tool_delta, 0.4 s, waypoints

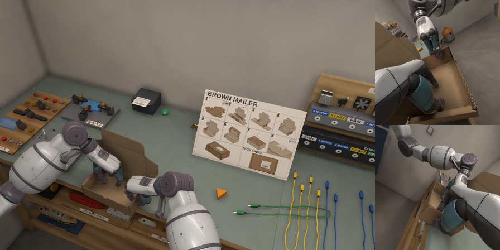R -160 964 631, -19 97 16, -87 -24 43, 2, tips 21 43 152, 24 75 154, 9 56 79. L -277 986 728, 0 100 -2, -98 0 21, 19, tips 22 -31 153, 22 -87 154, 9 -54 91. Base. Camera 1009, 2 68 74, 100 -3 0

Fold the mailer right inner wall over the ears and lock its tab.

R498501495500500500498t504529488i506470487m500500500 L500503515498501500503t500503501i500499501m500500500 B500500500
